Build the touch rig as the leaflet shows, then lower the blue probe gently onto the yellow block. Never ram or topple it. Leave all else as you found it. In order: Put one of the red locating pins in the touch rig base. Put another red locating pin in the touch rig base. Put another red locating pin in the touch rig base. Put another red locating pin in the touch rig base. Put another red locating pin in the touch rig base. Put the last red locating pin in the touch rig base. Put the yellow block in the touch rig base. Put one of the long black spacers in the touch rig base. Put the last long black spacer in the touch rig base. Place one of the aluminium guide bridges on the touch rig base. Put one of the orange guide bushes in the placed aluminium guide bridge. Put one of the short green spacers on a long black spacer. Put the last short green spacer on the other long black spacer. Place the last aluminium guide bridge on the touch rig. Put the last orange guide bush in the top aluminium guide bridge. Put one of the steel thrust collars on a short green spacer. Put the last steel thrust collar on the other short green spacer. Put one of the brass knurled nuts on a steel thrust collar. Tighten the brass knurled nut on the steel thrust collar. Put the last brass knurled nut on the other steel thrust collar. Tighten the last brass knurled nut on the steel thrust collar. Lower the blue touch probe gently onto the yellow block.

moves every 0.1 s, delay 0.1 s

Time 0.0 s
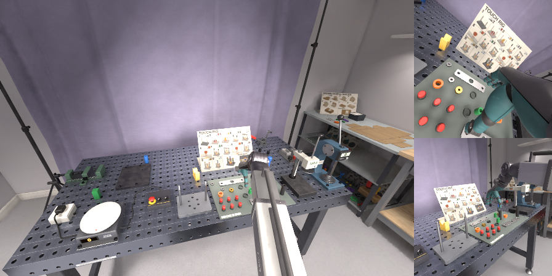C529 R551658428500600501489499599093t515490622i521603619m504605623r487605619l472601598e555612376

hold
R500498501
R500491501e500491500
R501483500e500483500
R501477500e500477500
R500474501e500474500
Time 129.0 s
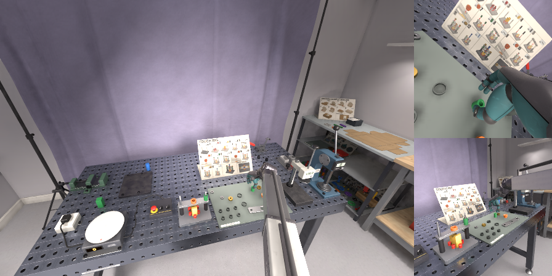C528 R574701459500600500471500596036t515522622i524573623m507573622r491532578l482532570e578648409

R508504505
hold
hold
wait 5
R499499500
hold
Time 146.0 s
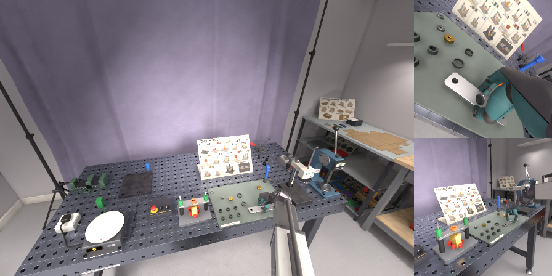C528 R582711423500600500484500599033t515521622i523569623m506569623r492530575l483531566e582657373

R487483499m499488496r500499496l501499496
R481480498r500499496l500499496
R472477496
R464474495r500499496
R459473494r500499496l500501498
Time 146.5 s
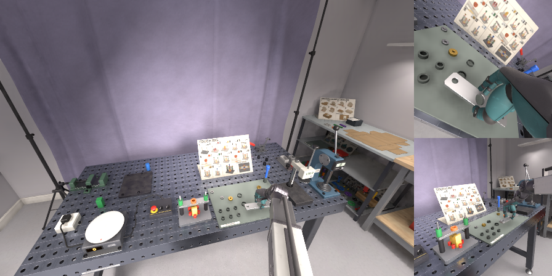C528 R571700421500600500484500599033t515521622i524569623m506569623r492529570l484530560e570646370

R456472494
R455473495r500500496
R454475495
R454476495500498500500
R454477495500497500500
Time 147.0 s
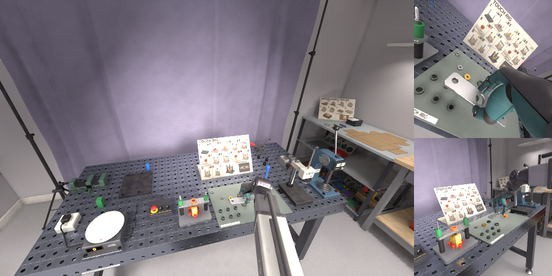C528 R549687418500600500484500599033t515521622i524569623m506569623r492528566l483531557e553636366

R454478496500497501500
R452479496499497501500t501521494r500500497l501500500
R451480497499497500500
R451482498500497501500
R450484499500497501500
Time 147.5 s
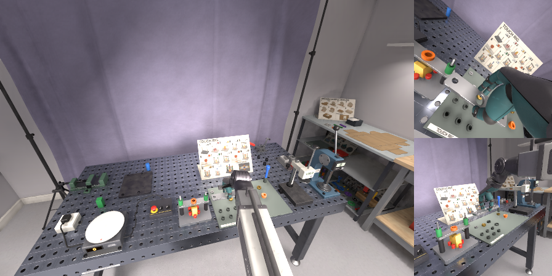C528 R523675415501600500479501598033t515521622i524569623m506569623r492528565l483531557e533626364

R451486499
R450489501
R449493502
R452498504
R456503506
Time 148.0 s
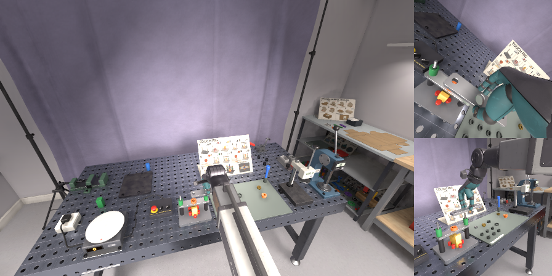C528 R492668415500600500476501597033t515521622i524569623m506569623r492528564l484531556e506620365

R467506507
R479506506
R490504503
R498501501
hold
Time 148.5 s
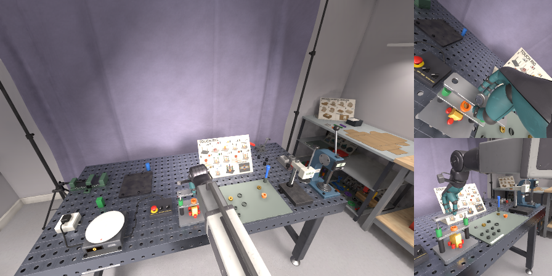C528 R479670417500600499476501597033t515521622i524569623m506569623r492528564l484531556e497622368

hold
hold
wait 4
R502499501
hold
hold
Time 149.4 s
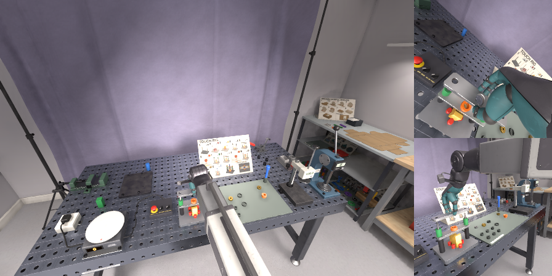C528 R479670417500600500476500597033t515521622i524569623m506569623r492528564l484531556e498622368

hold
R501504500
R501509501501500501500
R501512501
R501512501
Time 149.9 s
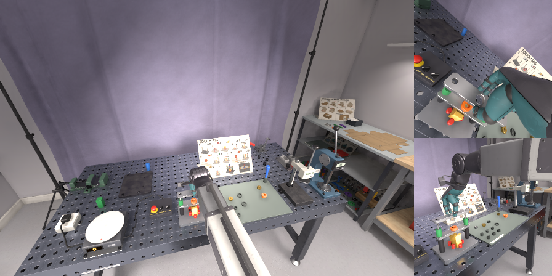C528 R479674418499600501476499597033t515521622i524569623m506569623r492528564l484531556e498625368

R501513500
R501513500t502522494m500489497r500501498
R501512500
R501509501
R501505501
